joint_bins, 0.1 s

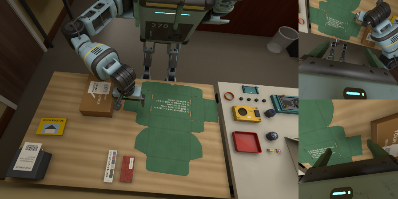R joints 114 34 -85 86 -89 92 -123, 564 -178 154, -3 6 -100, -9 -99 -6, 110. L joints 156 -11 -82 48 -64 112 -113, 449 -88 494, 9 0 -100, 0 -100 0, 110. Torso joints 405. Base. Camera 893 -110 805, -48 3 -88, -4 100 5

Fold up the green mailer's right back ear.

130 126 125 127 126 127 131 255 128 128 128 128 128 128 128 255 128 128 128 128
